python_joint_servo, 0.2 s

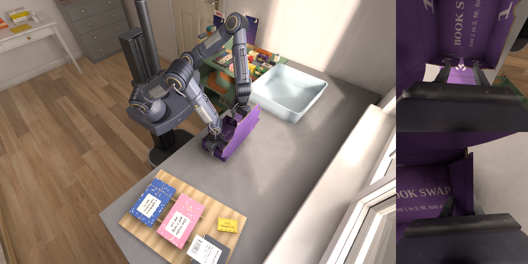R joints -22 55 -13 104 -19 27 34, 441 -98 19, 0 0 -100, -5 -100 0, 39. L joints 1 44 15 105 -45 45 -46, 455 130 89, 1 0 -100, -100 4 -1, 54. Torso joints 515. Base. Camera 773 -610 953, -41 47 -78, 79 61 -5
right.servo_j([-0.381, 0.968, -0.235, 1.823, -0.338, 0.471, 0.596])
right.gripper.move(0.039)
left.servo_j([0.018, 0.773, 0.257, 1.826, -0.792, 0.784, -0.800])
left.gripper.move(0.054)
torso.move(0.515)
base.move(0.000, 0.000, 0.000)

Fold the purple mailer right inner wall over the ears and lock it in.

right.servo_j([-0.366, 0.963, -0.237, 1.830, -0.343, 0.466, 0.583])
right.gripper.move(0.018)
left.servo_j([0.022, 0.788, 0.251, 1.825, -0.797, 0.777, -0.802])
left.gripper.move(0.055)
